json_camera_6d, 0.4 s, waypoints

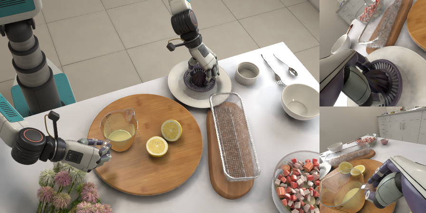R -163 114 1052, 39 -11 92, 83 47 -29, 13, tips 15 32 122, 20 61 122, 4 61 123, -12 56 120, -28 57 108. L 149 -107 1326, -5 59 80, -80 -50 32, 50, tips 15 -14 122, 21 -79 123, 4 -79 123, -12 -73 120, -28 -94 102. Camera 1056, 5 -59 -81
{"right": {"position": [-0.163, 0.114, 1.052], "rotation": [0.396, -0.876, -0.276, 0.833, 0.469, -0.293], "gripper": 0.013, "thumb": [0.015, 0.032, 0.122], "index": [0.020, 0.061, 0.122], "middle": [0.004, 0.061, 0.123], "ring": [-0.012, 0.056, 0.120], "little": [-0.028, 0.057, 0.108]}, "left": {"position": [0.149, -0.107, 1.326], "rotation": [-0.595, 0.629, -0.501, -0.802, -0.503, 0.322], "gripper": 0.050, "thumb": [0.015, -0.014, 0.122], "index": [0.021, -0.079, 0.123], "middle": [0.004, -0.079, 0.123], "ring": [-0.012, -0.073, 0.120], "little": [-0.028, -0.094, 0.102]}}

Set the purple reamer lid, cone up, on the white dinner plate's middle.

{"right": {"position": [-0.163, 0.114, 1.052], "rotation": [0.397, -0.875, -0.276, 0.833, 0.470, -0.293], "gripper": 0.000, "thumb": [0.015, 0.041, 0.119], "index": [0.021, 0.058, 0.122], "middle": [0.005, 0.055, 0.120], "ring": [-0.012, 0.056, 0.120], "little": [-0.028, 0.057, 0.108]}, "left": {"position": [0.149, -0.097, 1.334], "rotation": [-0.596, 0.633, -0.494, -0.802, -0.504, 0.321], "gripper": 0.036, "thumb": [0.016, -0.025, 0.120], "index": [0.020, -0.072, 0.123], "middle": [0.004, -0.074, 0.122], "ring": [-0.012, -0.074, 0.120], "little": [-0.028, -0.094, 0.103]}}
